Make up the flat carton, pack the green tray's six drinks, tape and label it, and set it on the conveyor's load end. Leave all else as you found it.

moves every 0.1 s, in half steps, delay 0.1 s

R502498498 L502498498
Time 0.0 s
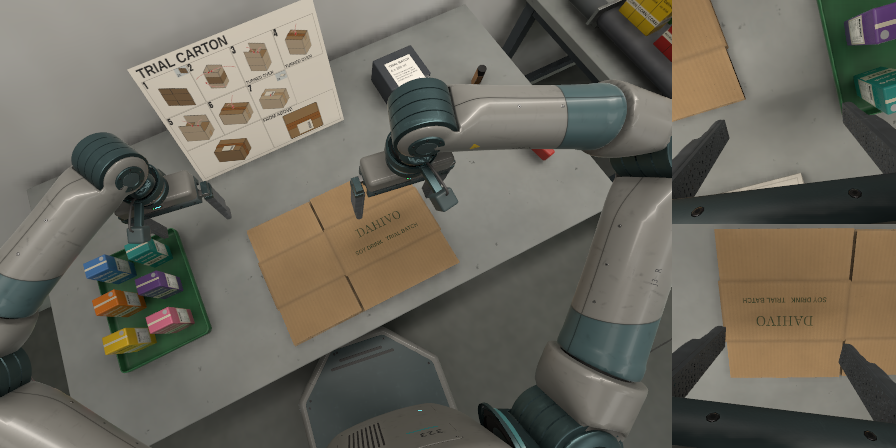C573 R522650306500600500404500471128e605598304 L418668303500600500404500471128e375613231

L502490498
L502476498
L502472500
hold
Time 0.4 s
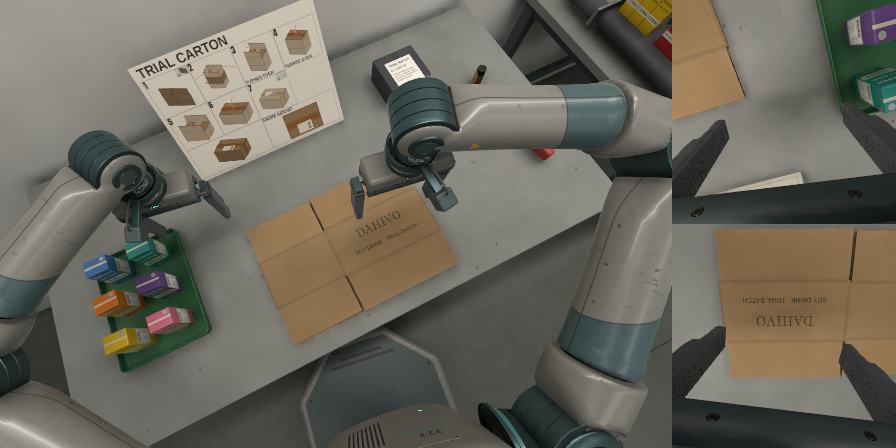C573 R522650306500600500404500471128e605598304 L418666303500600500404500470128e376612231

hold
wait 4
L501496496
hold
hold
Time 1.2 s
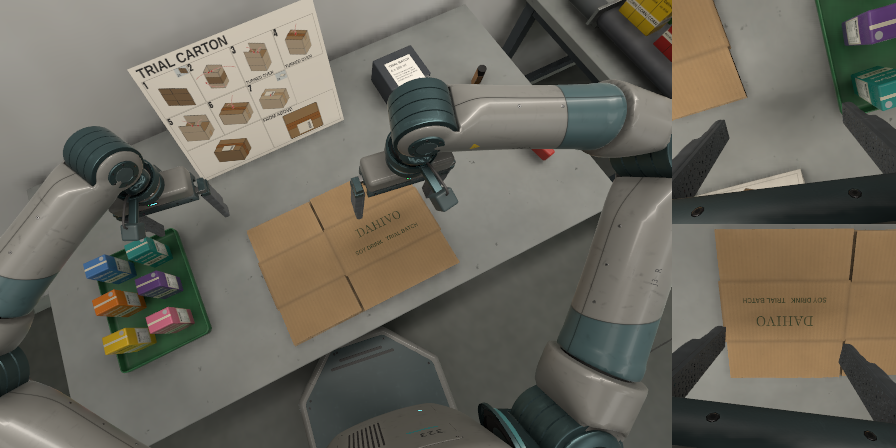C573 R522650306500600500404500471128e605598304 L419664303500600500404500471128e376611231

hold
B499499502
B496496513
B490490530
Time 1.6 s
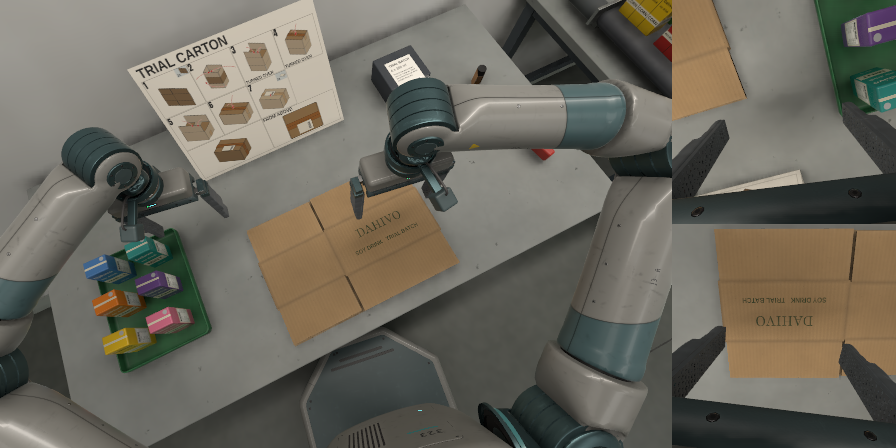C573 R521650306500600500404500471128e605598304 L418664302500600500405500470128e376611230

L503496495 B484484545
B482481551
B483482548
B487487535
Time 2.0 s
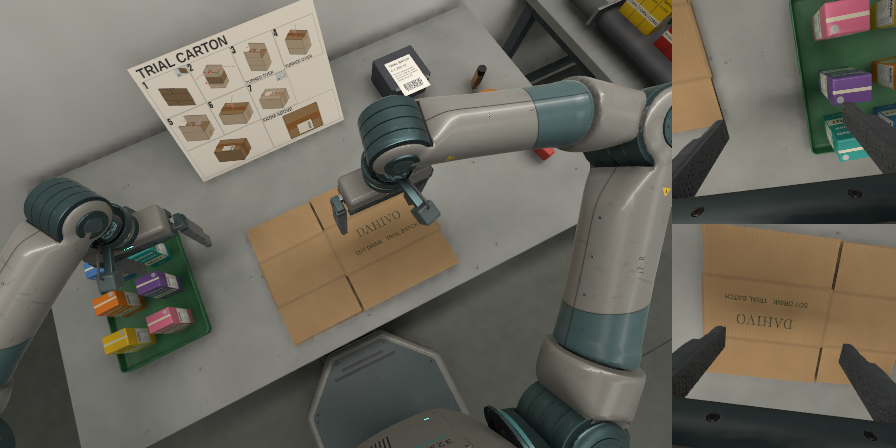C573 R512650299500600500409500458128e597598309 L411664282500600500410500457128e378611208

B494494517
hold
hold
hold
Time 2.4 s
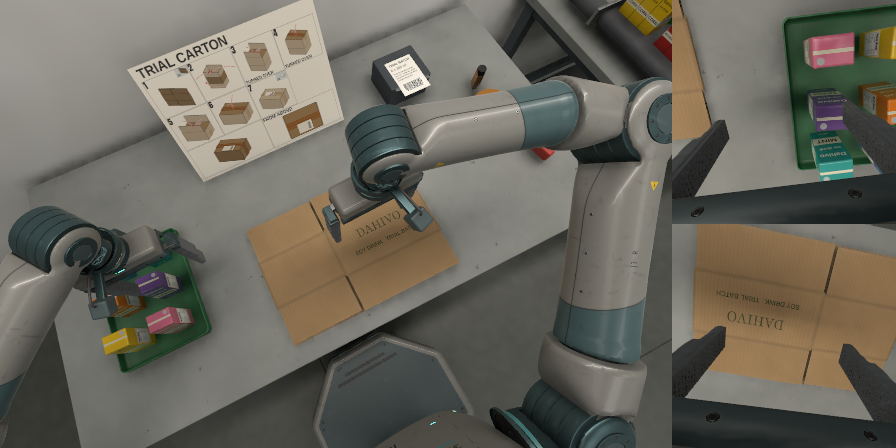C573 R510651298500600500411500454128e592598311 L409664276500600500412500453128e381611197

hold
hold
hold
hold
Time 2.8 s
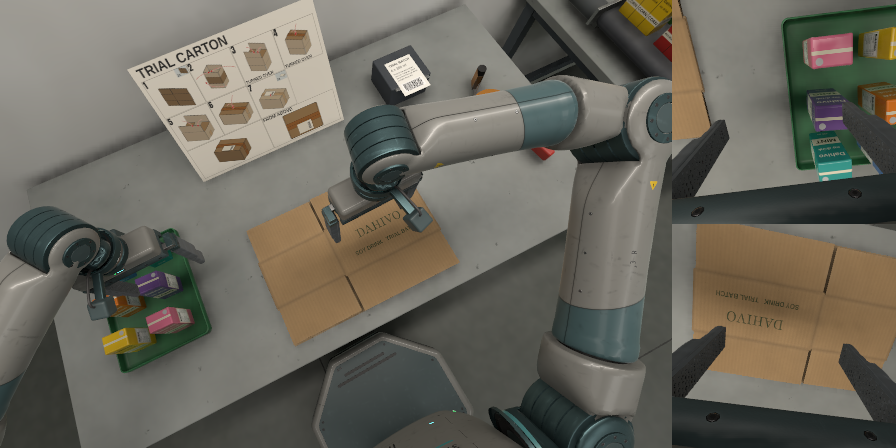C573 R510650298500600500411500454128e592598311 L409664275500600500412500453128e380611197

R509500504498500502494 L489496542521518512495
R518502506499500504488 L478490583542536521491
R525504511499500504500 L474480609555548533500
R525504511497500505494 L475470614556552537495e494510493
